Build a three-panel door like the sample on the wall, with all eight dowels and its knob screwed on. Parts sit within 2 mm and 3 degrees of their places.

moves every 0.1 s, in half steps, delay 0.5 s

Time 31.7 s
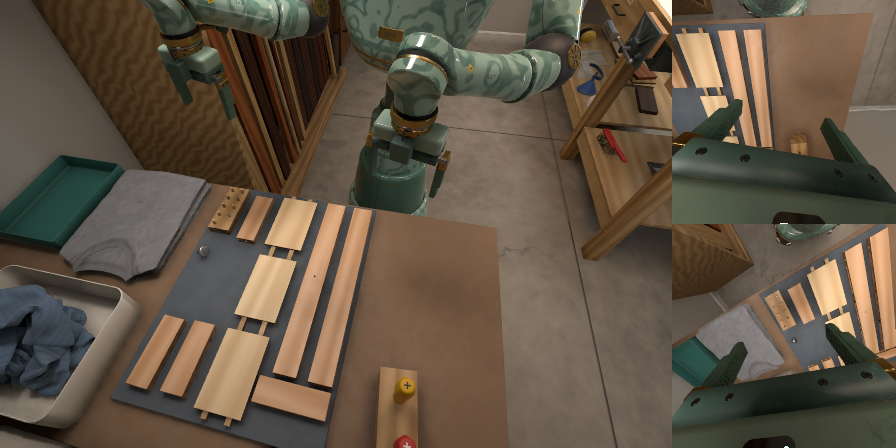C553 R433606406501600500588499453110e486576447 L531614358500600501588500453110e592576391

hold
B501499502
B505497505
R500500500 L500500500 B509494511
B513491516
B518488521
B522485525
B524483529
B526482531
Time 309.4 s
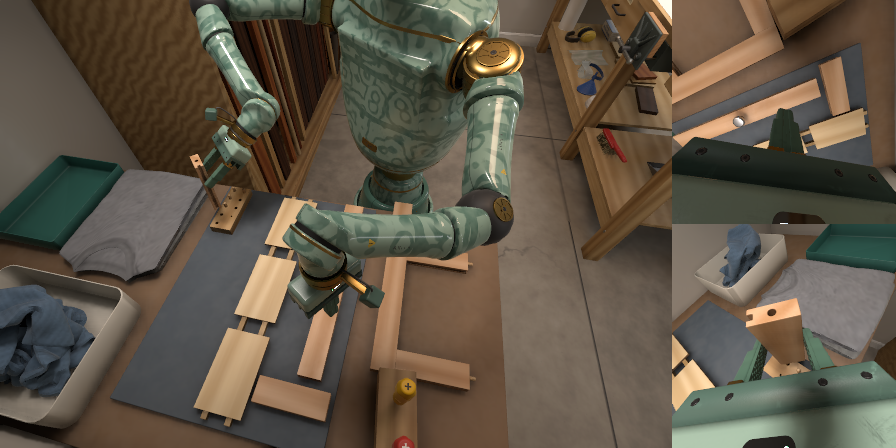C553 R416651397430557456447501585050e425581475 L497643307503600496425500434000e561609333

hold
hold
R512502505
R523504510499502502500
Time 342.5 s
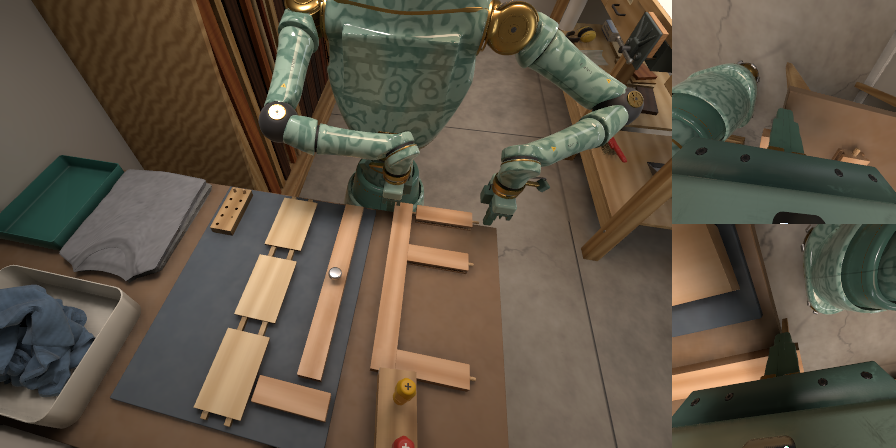C553 R537687401500600500522500598000e467619413 L599687387498600501480501402000e663623421

R502498501 L496500501
R504498501 L492498502
R504500499 L488498503
R504500499 L488498503
R506500499 L488500503
R508498498 L484500504
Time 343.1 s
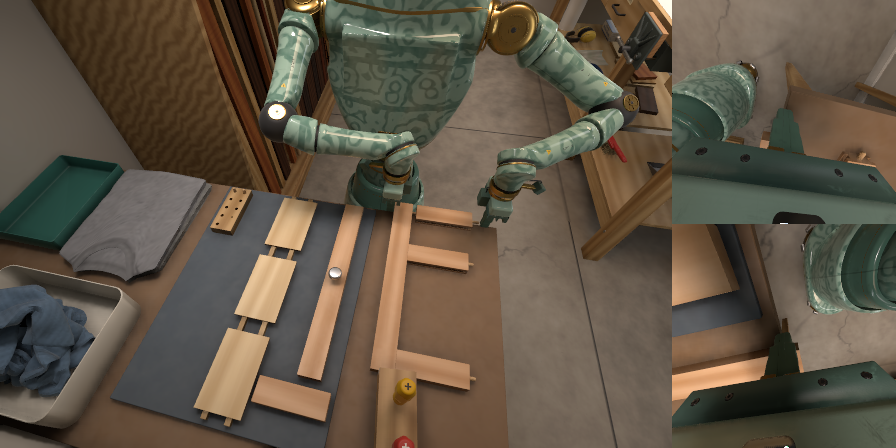C553 R537687401500600500522500598000e467619413 L599688387499600500480500402000e662623421

R510500498 L481500505
R514500499 L477500506
R516500498 L473500509
R516500498 L473500509
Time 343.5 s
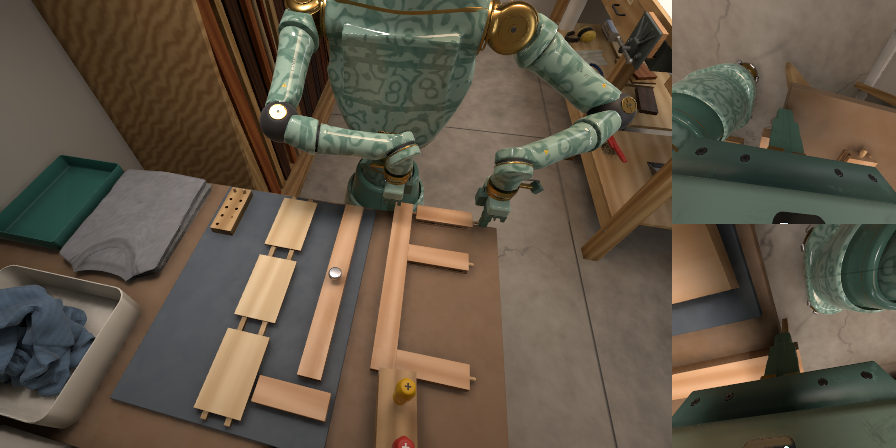C553 R537687401499600500522500598000e467619413 L598688388499600500480500402000e661625421

R518500498 L473500509
R520500497 L471500509
R520500497 L469500510
R520500497 L467500510
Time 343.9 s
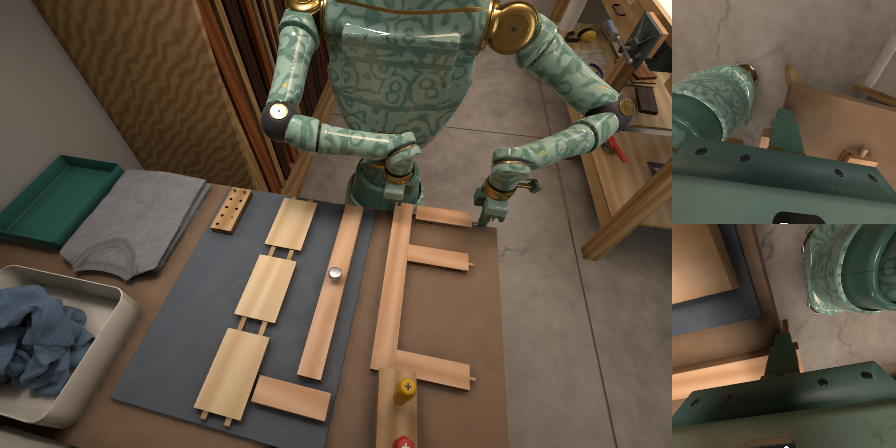C553 R537687401498600501522500598000e468619413 L597688388501600500480500402000e660626420

R520500497 L467500510
R521500495 L466500512
R523498494 L464500513
R500500500500500500500 L500500500500500500500
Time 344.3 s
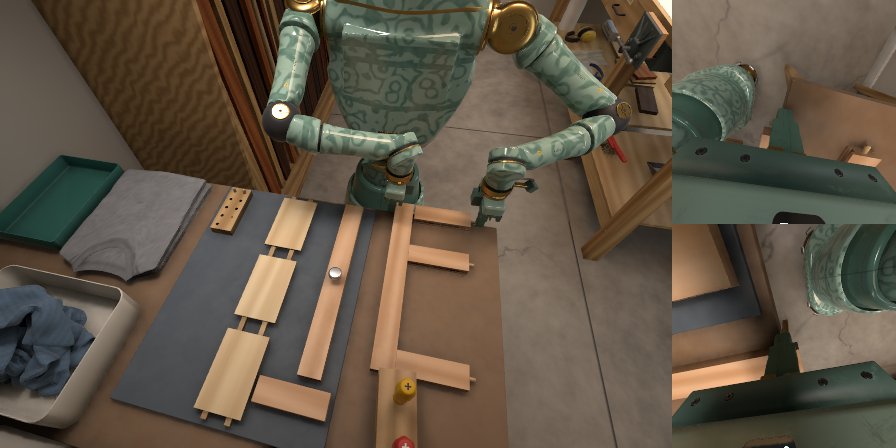C553 R538687401498600501522500598000e469619412 L595688388502600499480500402000e659627419

R500500500499500496500
R502500500 L500500498500500500500
hold
hold
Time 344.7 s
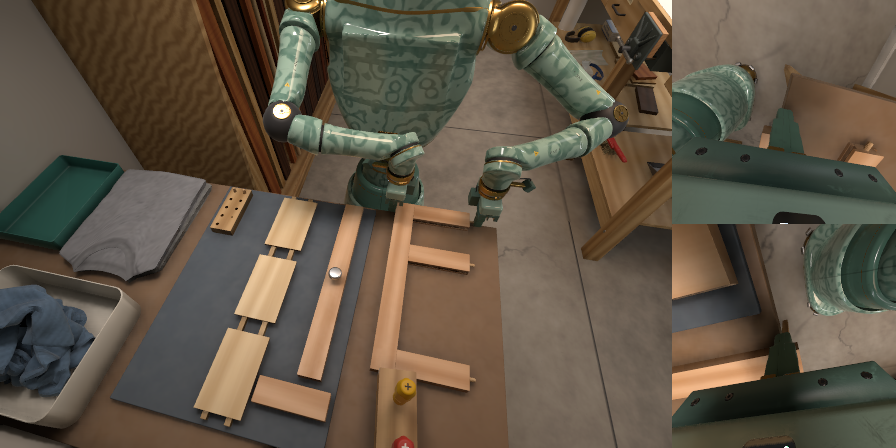C553 R538687401497600501522500598000e469619412 L594688388503600499480499402000e658628418

hold
hold
R499476502 L502484501
R497452503 L508470500
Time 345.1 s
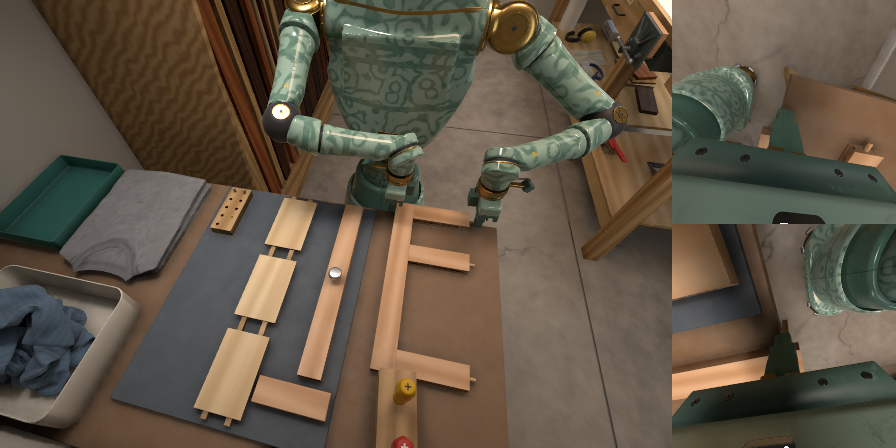C553 R538687401498600501522500598000e469619412 L594688387505600499480500402000e658628418

R494444501 L510464498
R496452501 L508470498
R498470500 L506482499
R499488502
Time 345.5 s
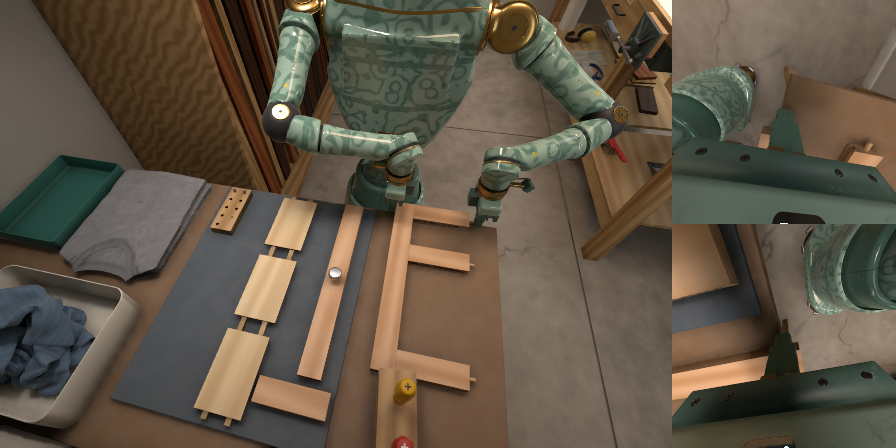C553 R538686401499600501522500598000e468618412 L594687388504600499480500402000e658627418

hold
hold
R500500500
B502499502
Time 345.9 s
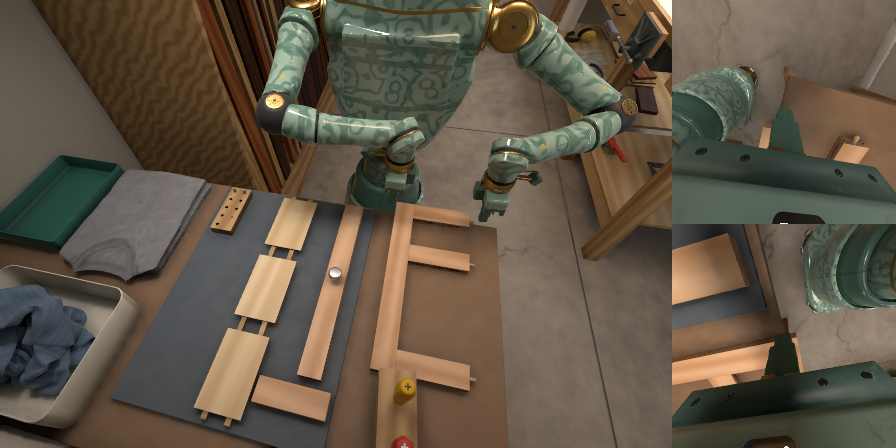C553 R537676401499600500522500598000e467611410 L596681387504600499480500402000e660623417

B506498506
B510496511
B513494516
B517493520
B521491523
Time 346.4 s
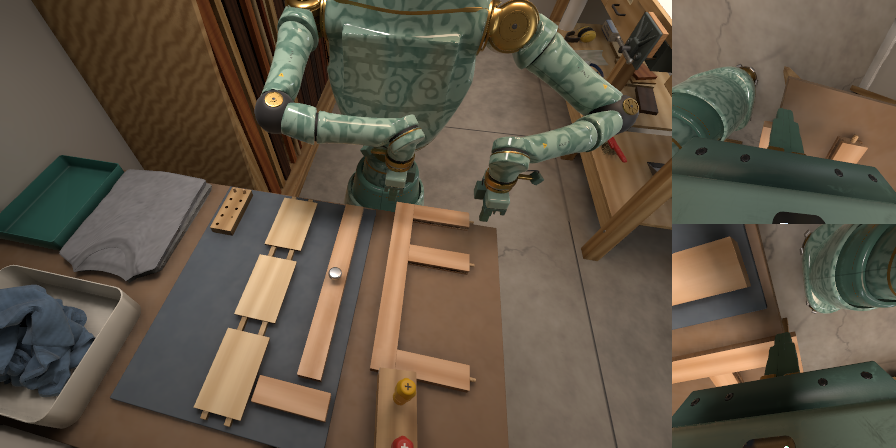C553 R537676401499600501522500598000e467611410 L596681387504600499480500402000e660623417

B524490526
B526490529
B528489531
B529488532
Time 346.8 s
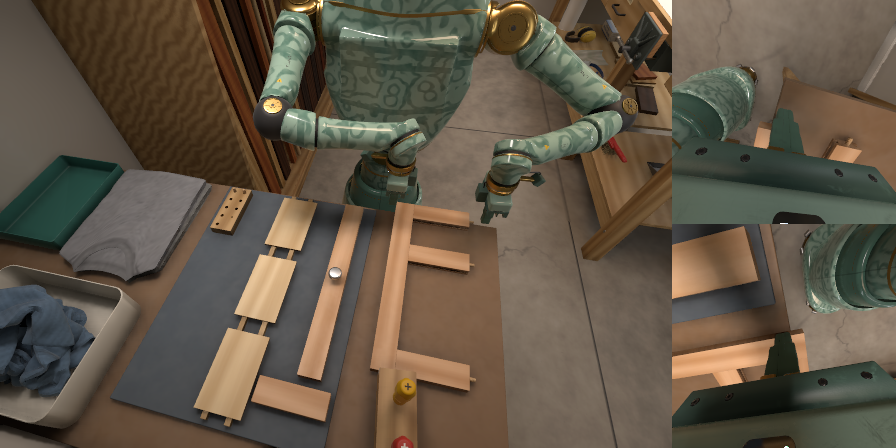C553 R537676396499600501517500598000e467611402 L597681385504600499485500401000e659623417

L500498500 B529488533
B529488533
B529488532
B528489530
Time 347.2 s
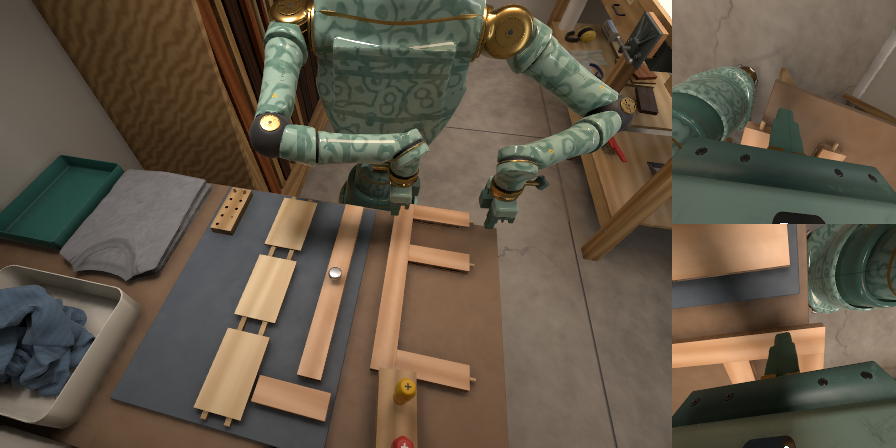C553 R538676386499600500509500600000e467611386 L598681380504600499493500400000e658623417

B526490528
B523490526
B520491523
B517493519
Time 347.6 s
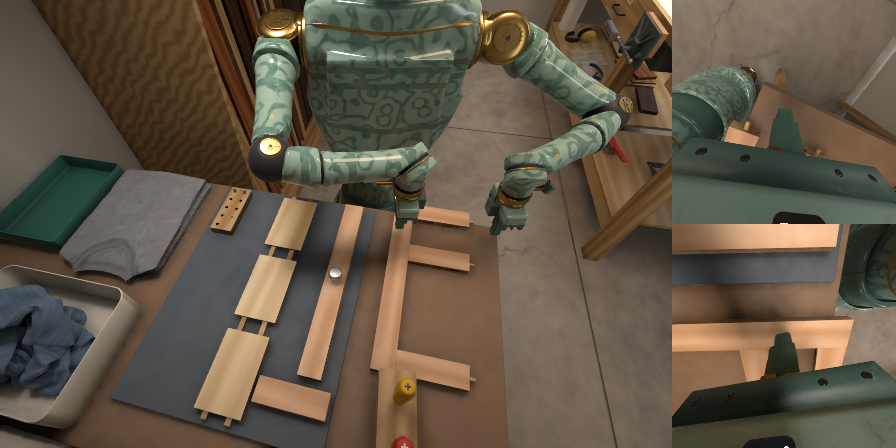C553 R540676375499600500500500600000e469611368 L601681374504600500502500400000e656623418

B513495515
B509496510
B505498505
hold
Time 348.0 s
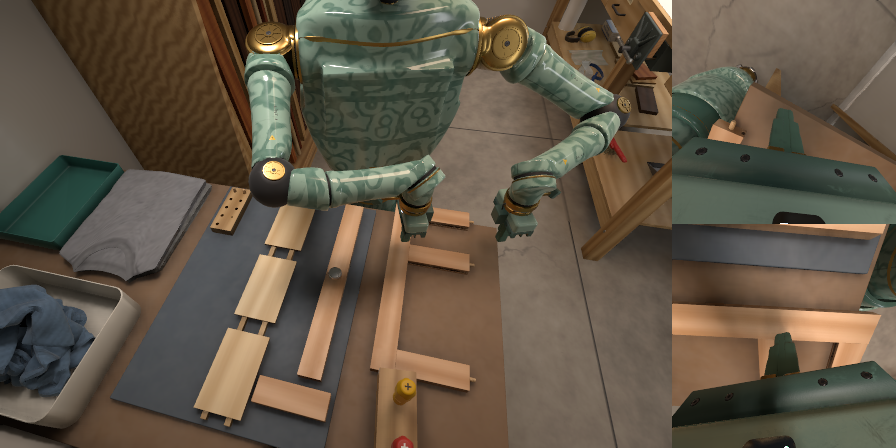C553 R542676366499600500492500600000e472611354 L603681370504600500510500400000e655623418

hold
hold
R494474495494500503540
R485448487485500507540
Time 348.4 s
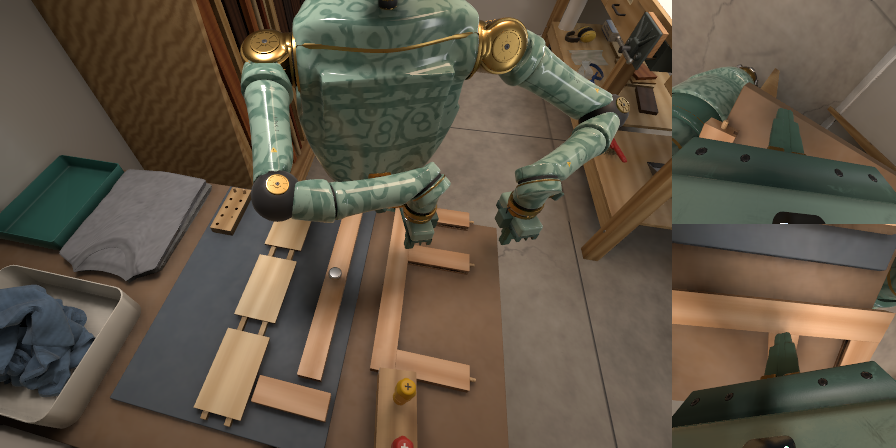C553 R544676363499600500489500599000e474611348 L604681368504600500513500401000e655623418

R467434469473500512540
R445436449464500517540
R422452428460500518540
R408470415458498516540e448454495
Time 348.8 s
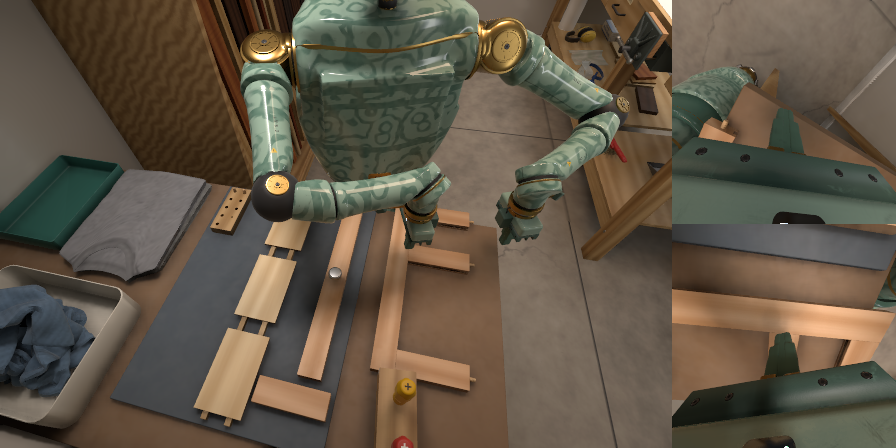C553 R543674362498600499489501599000e474609348 L604681368504600500513500401000e655623418

R402488408460498514528e432480498
R404498409465496511500
R406506409469496507500
R408510411474496504500
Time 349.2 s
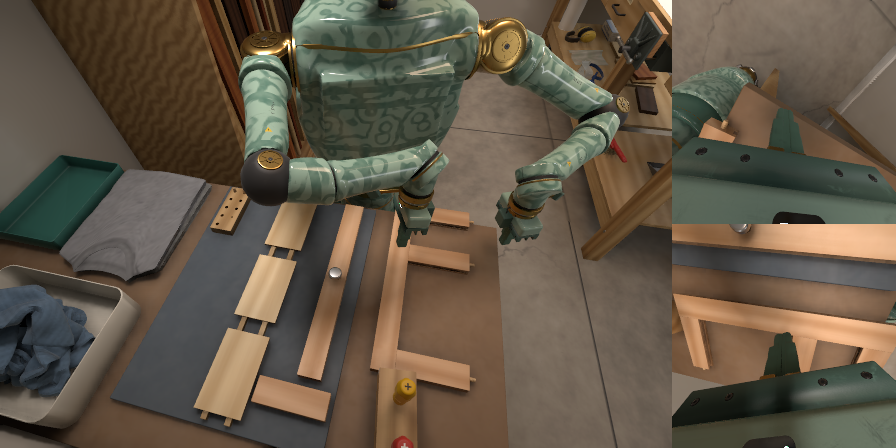C553 R535663355490597479488520597015e474597345 L604681369504600500513500401000e655623418

R410512411478496500500
R412512409484498497500
R416512408491498489500
R420512408498498482500
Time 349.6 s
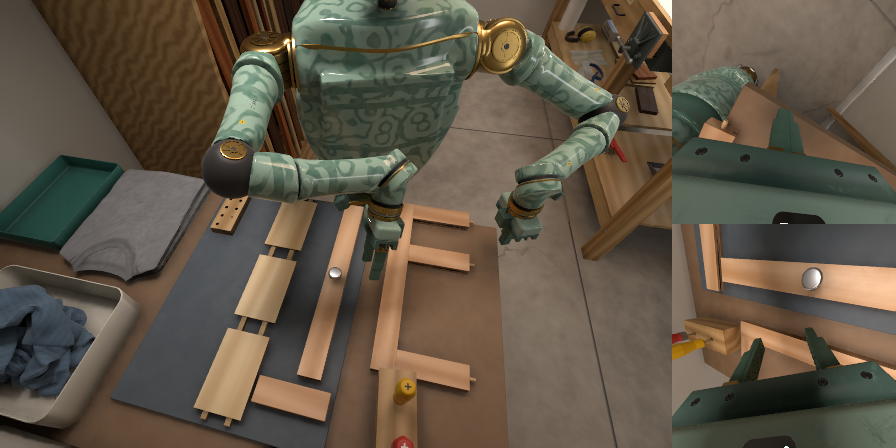C553 R513661333483586452483546587058e455591345 L604681369504600500513500401000e655623418

R424508409505498472500
R432506411513500465500
R443502418522502460500
R457498428526502456500
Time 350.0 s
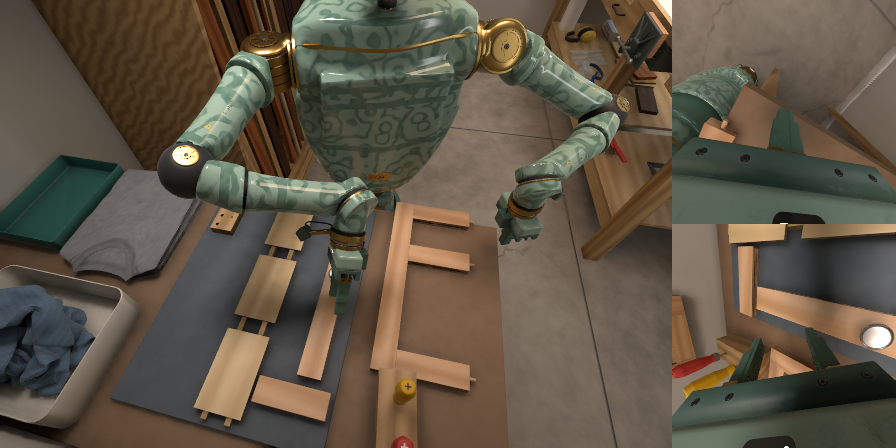C553 R495663314486580442483556581058e434596351 L604681368504600500513500401000e655623418

R468496439528504456500
R477498448528506458500
R484502456528508458500
R489506463528508458500
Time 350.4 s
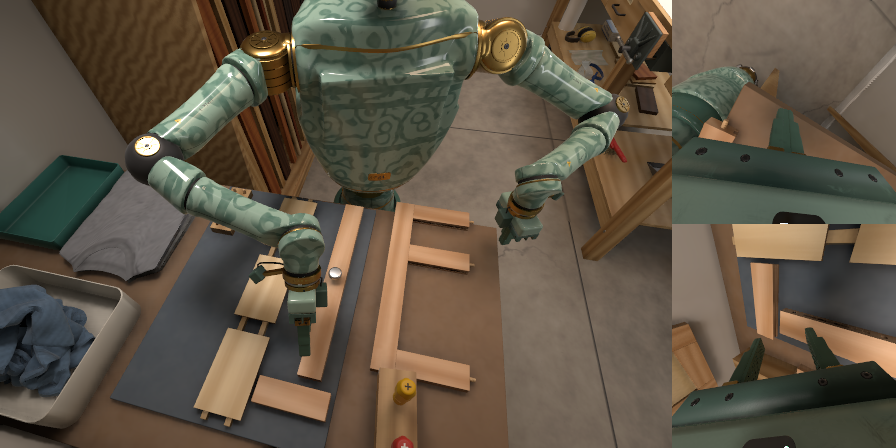C553 R482665296505586450496550586058e420597360 L604681369504600500513500401000e655623418

R493514471530508461500
R496520478530508463500
R499526486523506470500
R501528494516506477500
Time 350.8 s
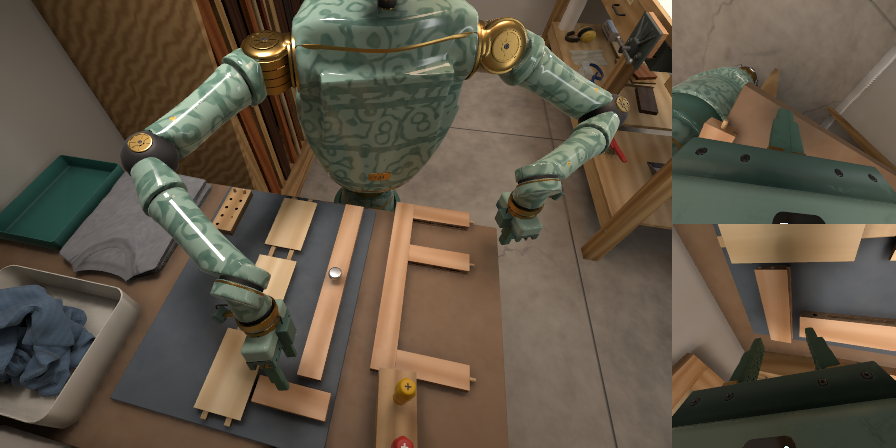C553 R476665284530590468512530595058e419599360 L604681369504600500513500401000e655623418

R500520498509504489500
hold
R500498500500500500500
R500498502
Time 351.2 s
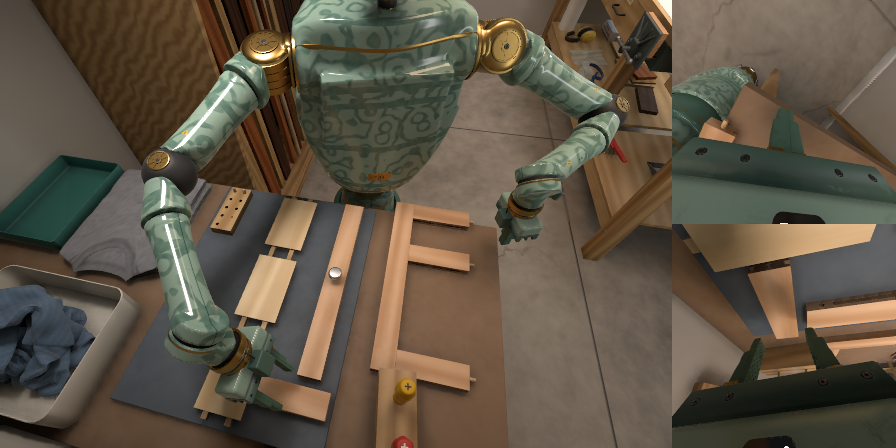C553 R475669279552584484521505598058e428607356 L604681368504600500513500401000e655623418

hold
hold
hold
R500512500
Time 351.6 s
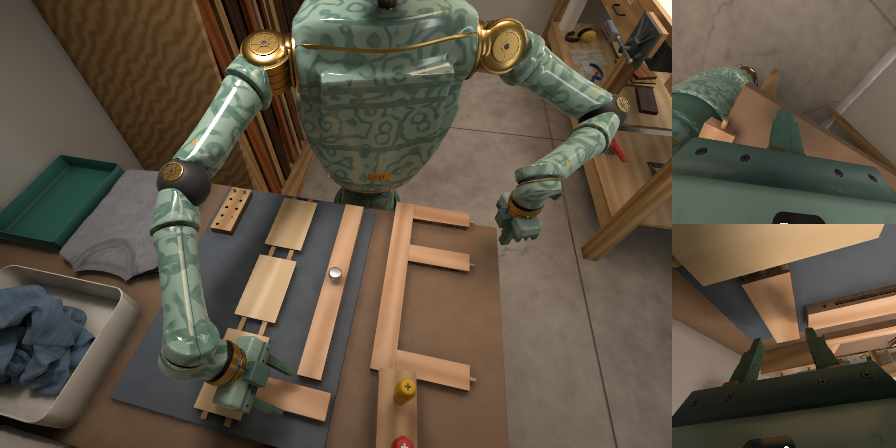C553 R475672279556582487523500597058e431609355 L604681368504600500513500401000e655623418

R498528500
R498538500
R498538500
R498536500
R498532500
R498518500
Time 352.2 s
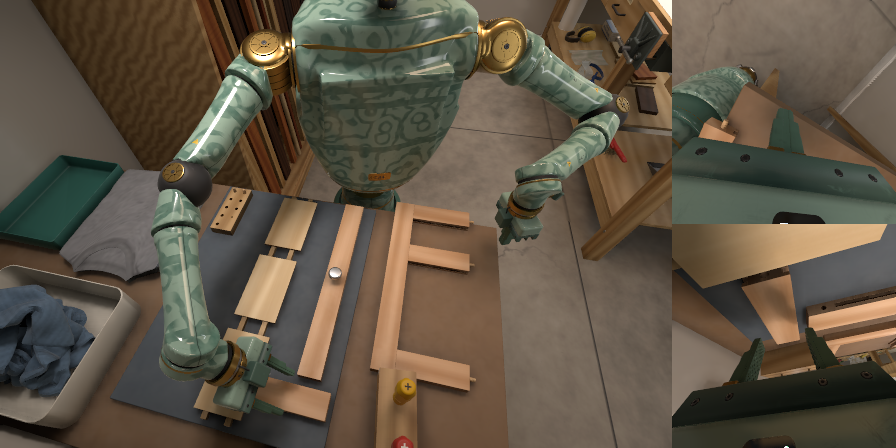C553 R475674279556582487523500597058e432611355 L604681369504600500513500401000e655623418

R500506500
hold
hold
R500498500500500500460
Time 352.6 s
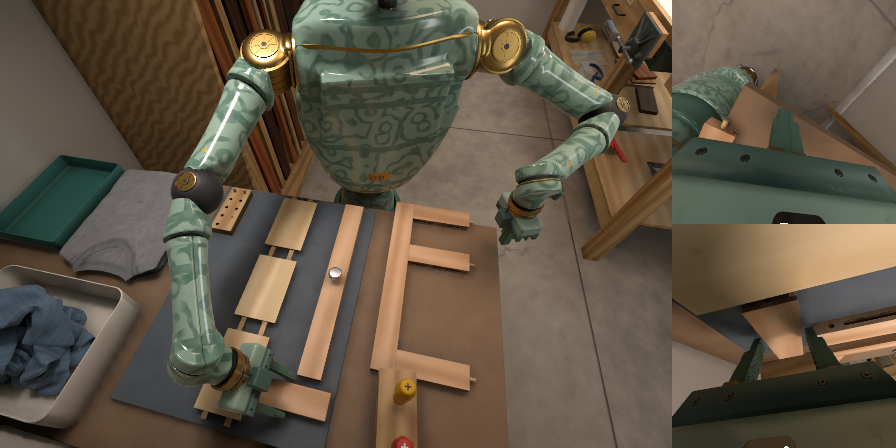C553 R475682279556582487523500597058e436615355 L604681369504600500513500401000e655623418

R500498502500500500460
R500500502500500500460
R500500500500500500490
R500498500500500500490
R500498500500500500490
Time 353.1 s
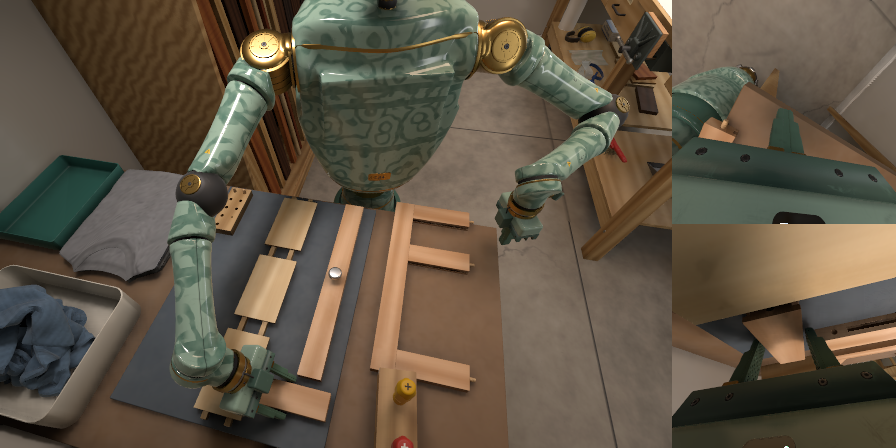C553 R475683279556582487523500597058e437616355 L604681368504600500513500401000e655623418

hold
hold
hold
hold
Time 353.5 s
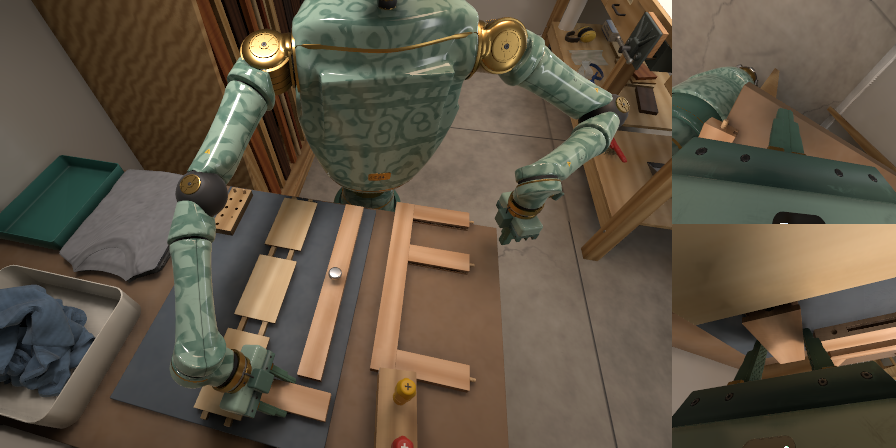C553 R475683279556582487523500597050e437616355 L604681369504600500513500401000e655623418

R500480502
R500458502e474474502
R498434502e466460503
R500416502e466454503 L500496502
R500408500e470454503 L500484502
R500410500e476456504 L500470500
